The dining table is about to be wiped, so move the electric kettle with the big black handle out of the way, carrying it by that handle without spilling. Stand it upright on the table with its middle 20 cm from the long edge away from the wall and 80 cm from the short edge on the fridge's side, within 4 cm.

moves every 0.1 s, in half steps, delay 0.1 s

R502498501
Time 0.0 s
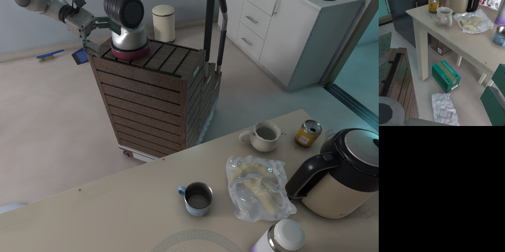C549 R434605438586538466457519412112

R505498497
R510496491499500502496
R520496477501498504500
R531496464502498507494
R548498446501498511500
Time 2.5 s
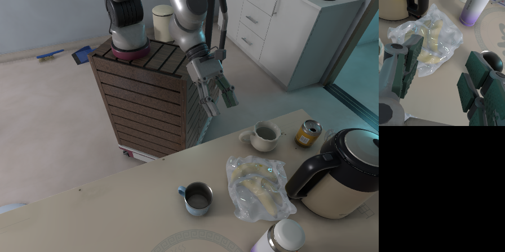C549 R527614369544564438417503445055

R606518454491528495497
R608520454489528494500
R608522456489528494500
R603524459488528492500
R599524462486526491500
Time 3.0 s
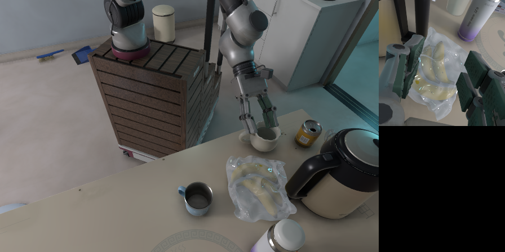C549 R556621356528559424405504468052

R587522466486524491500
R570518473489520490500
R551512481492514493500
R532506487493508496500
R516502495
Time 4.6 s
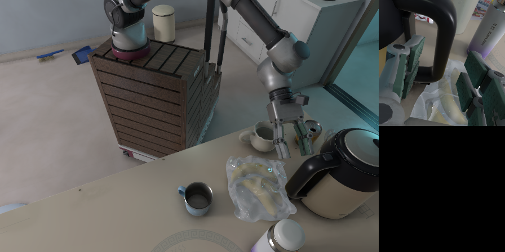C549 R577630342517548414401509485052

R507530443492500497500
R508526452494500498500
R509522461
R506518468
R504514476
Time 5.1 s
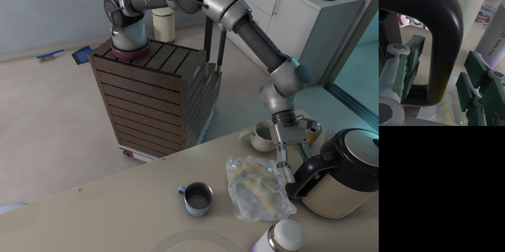C549 R579639328518543411402510485052

R502510482499500497500
R503502491502504488500
R501498498504510480500
R499494502504512476500
R499496504503510478500
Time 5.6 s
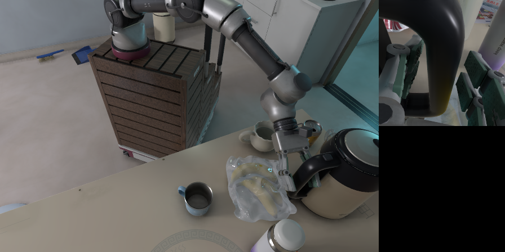C549 R580641324518543411402519490052

R499496504503506486500
hold
hold
R499494502500500500460
R499494502500500500460
R497496501500500500460
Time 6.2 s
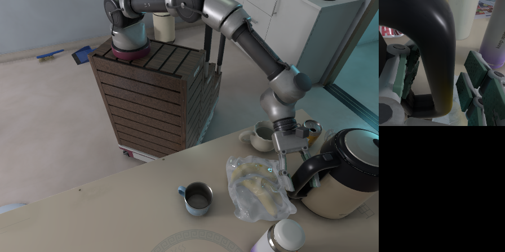C549 R580641324518543411404527494052

R497496501500500500460
R499496502499500497490
R503494503499500496490
R503492505500500494490
R501490504501500492490
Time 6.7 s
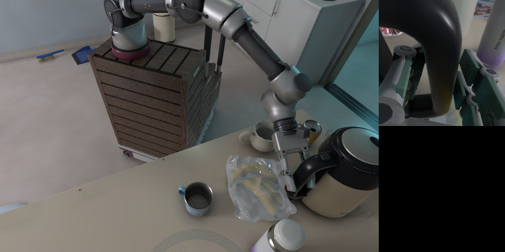C549 R579642324516543411403524494039

R501484503
R501472503
R501456503
R502440501
R502434501500500487490
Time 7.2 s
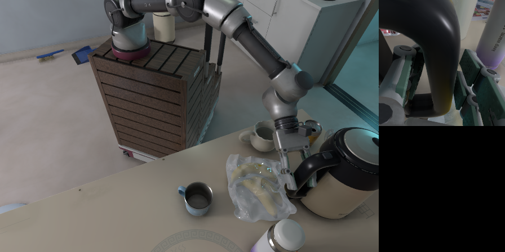C549 R579640324515544411403522494040

R501430504502500482490
R501432504503500480490
R499444504504500480490
R499460502
R499474502
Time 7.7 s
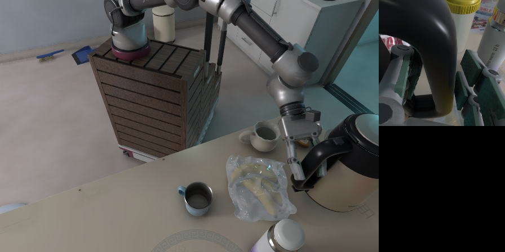C549 R580627324516543411403524494043

hold
hold
R501488503503500486500
hold
R501488504503500484500
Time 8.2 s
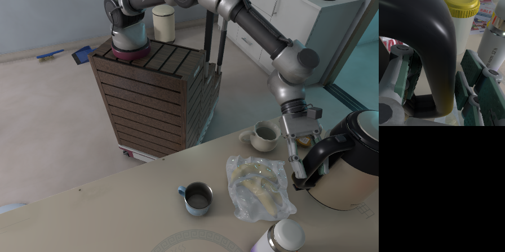C549 R579624324517543411403525494043

hold
R499488504
R497484503
R492478504
R481468506503502486500
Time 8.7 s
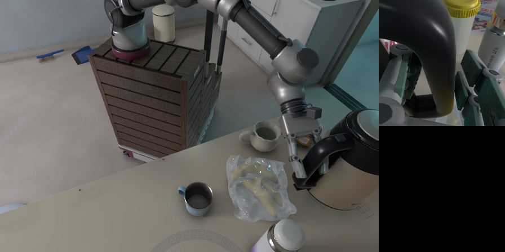C549 R579624324518543411404527494044

R466464507503504486500
R446458509504508487500
R430462512504510489500
R413462513504512489500
R401466513504512489500
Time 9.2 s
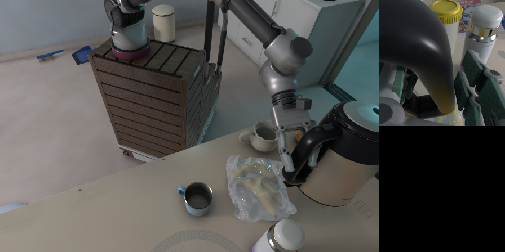C549 R569617325514542410404527498044

R388466513506514487500
R384472512506516489500
R384478512506516489500
R383480509508516490500
R380480504506520489500
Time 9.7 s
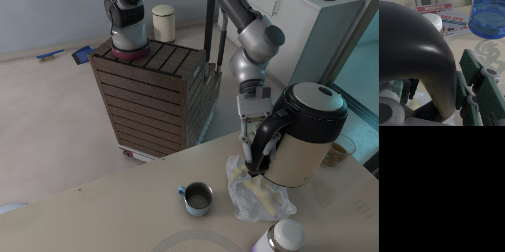C549 R545612327506541409404528507040

R382484505508520490500
R382488505508518490500
R381488502508516490500
R382490498506518489500
R383492496506518489500
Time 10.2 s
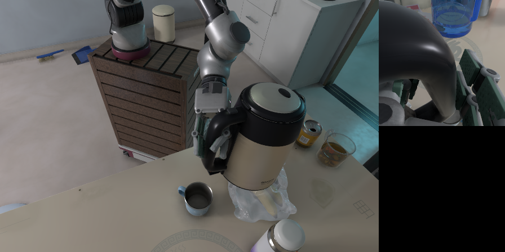C549 R513609327492542410406528521040

R384494495506518489500
R382496492506518487500
R383494490504518487500
R384492488504518489500
R384492486504518489500
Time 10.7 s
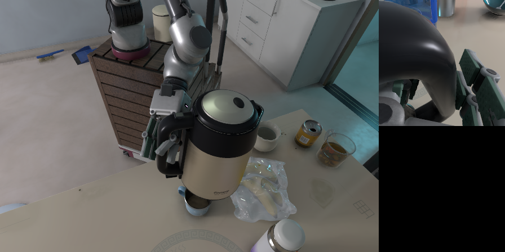C549 R483609325479543412410527535040

R386494483504516489500
R388498481503516486500
R391504480503516486500
R403512480502516488500
R417522483502514488500
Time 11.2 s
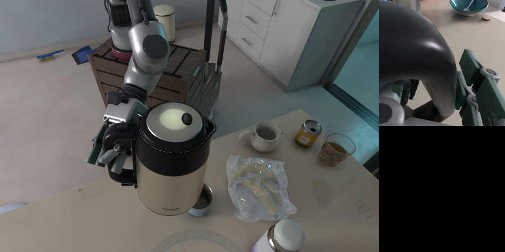C549 R454610319467544416416527547039

R442534489502510488500
R462540494500506487500
R484550499
R494558504
R502566507
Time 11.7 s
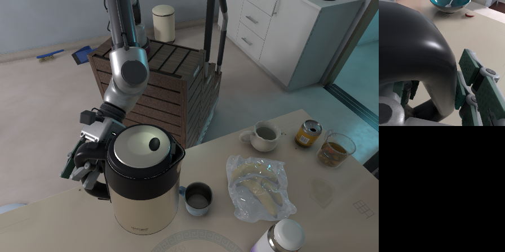C549 R440621315460544419420526553038

R503568505
R503560505
R503546505
R503530505
R501522504500500494490
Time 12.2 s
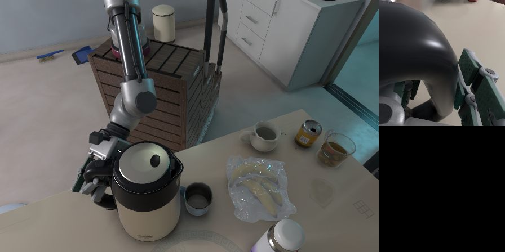C549 R440638315461545420421528554037

R503512505499500496490
R502508507497500495490
R504508508497500497490
hold
hold
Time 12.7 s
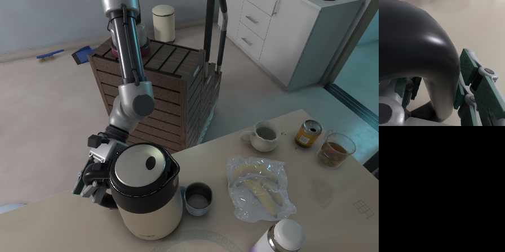C549 R440640315462547420421529554036

hold
R503508503492498510512
R504508506
hold
hold
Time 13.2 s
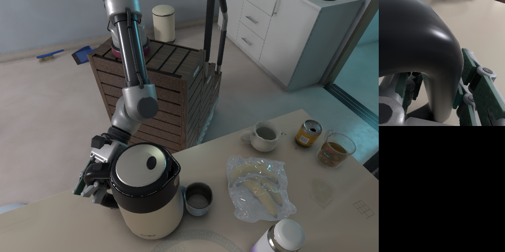C549 R440640315460544420420525554033

R500502506502496507500
R503498505507490517500
R503498505509488522500
R502496507509488522500
R506492515508492515500
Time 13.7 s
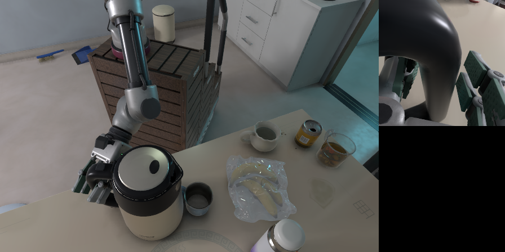C549 R441641316460543419415517550052

R511484525
R519472538
R524462553
R532450568505500497500
R535444579510500495540
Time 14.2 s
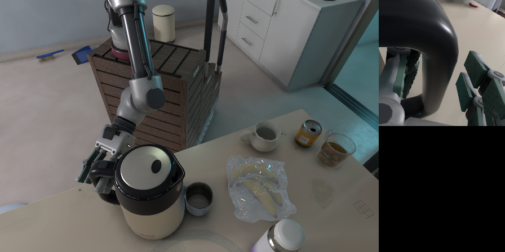C549 R444637322460543419413510548052

R526440587510500495540
R514444589508502496540
R509452579505502497540
R510460565503500499540
R508472545500500500540
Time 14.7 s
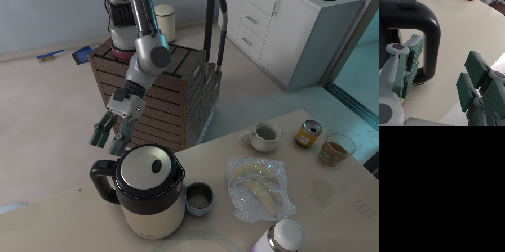C549 R450625341462549422413509548053

R508480528500500500532
R504490514
hold
hold
R499498502
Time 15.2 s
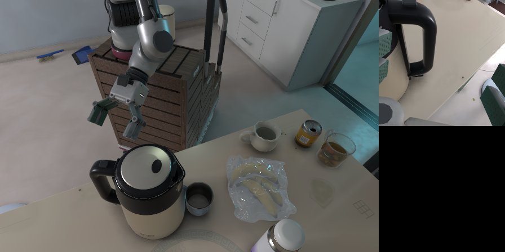C549 R451620349462549422413510548112

hold
hold
hold
hold
hold
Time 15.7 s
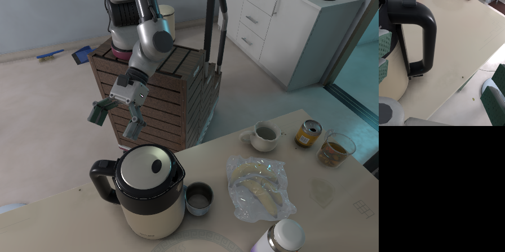C549 R451620349462550422413509548112

R501494504
hold
hold
hold
R498498506502500501490
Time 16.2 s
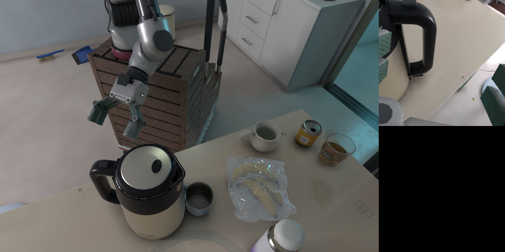C549 R451620349462550422413510548112

R497500509501498503467
R496506505503494505500
R497512497504488508460
R496518488504484508460
R498522482503480505460
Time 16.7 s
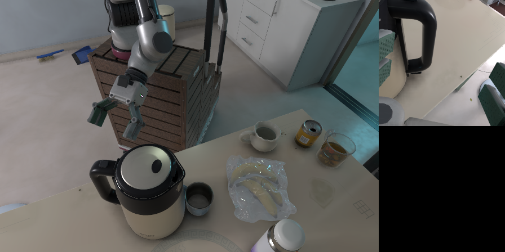C549 R451621350464550421411506545099

R500520481501482496477
R501514484499486491500
R501506490497492491500
R501502496498496493500
R502498501499498496500
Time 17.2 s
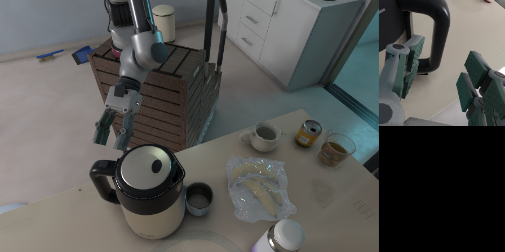C549 R451626345475551418406507533053

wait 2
R499496502
hold
R497500495
R496506488
R492516474497500501500
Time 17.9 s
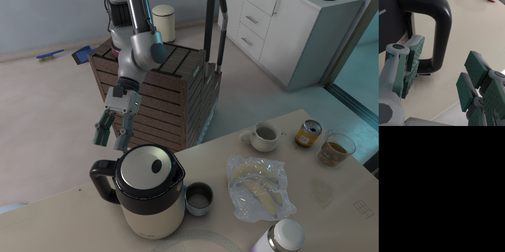C549 R451627344478551417406509531053

R488522460495498503500
R484532446493498502500
R482536441491498501500
R483534444493500502500
R487530451
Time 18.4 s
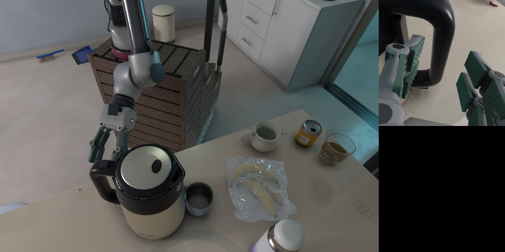C549 R448633335478548415405509530053

R488524460497500501500
R492520468
R494514475
R494510479499500497500
R497504491497504491500
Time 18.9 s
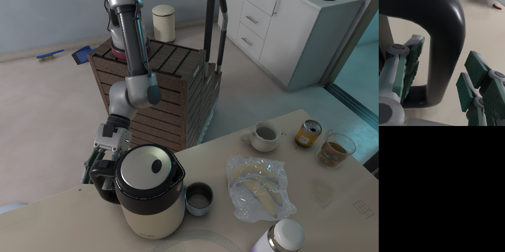C549 R445641322477546414405509530053

R501498498496510482500
R504496501493512477500
R502496501492512478500
R502496501496508486500
hold
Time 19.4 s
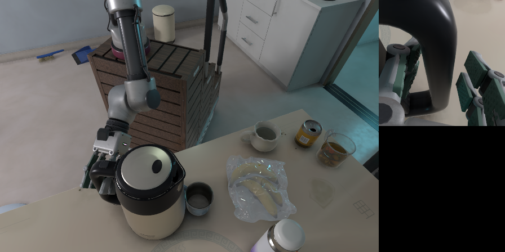C549 R445642321478546414410524536052

hold
R502494501500500500460
R502494501500500500460
R501494503500500500460
R501496503
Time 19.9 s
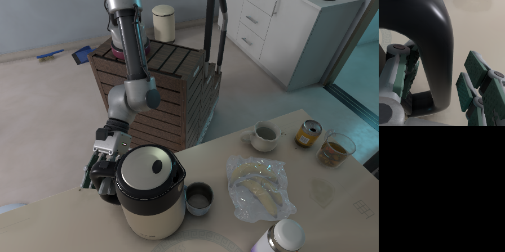C549 R445642321478546414411526537052

hold
R499496502500502500460
R499496502499500497490
R501496503497500495490
R501494503498500493490
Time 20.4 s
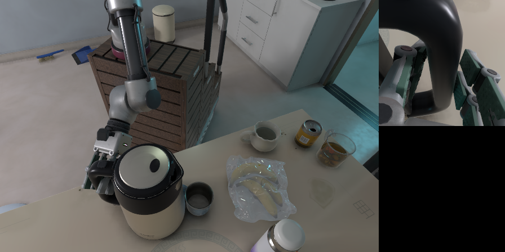C549 R445642321476546415410524538041

R502492501498500493490
R500486500
R497478497
R495470496
R492460493
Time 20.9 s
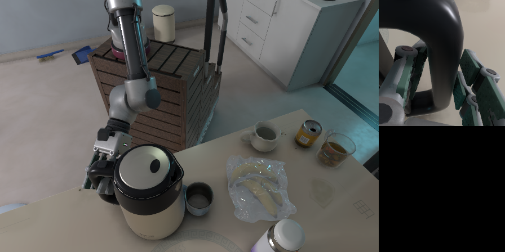C549 R444642321476547415410521537040

R492458491
R491456490
R494462494493500483500
R495470496492500480500
hold
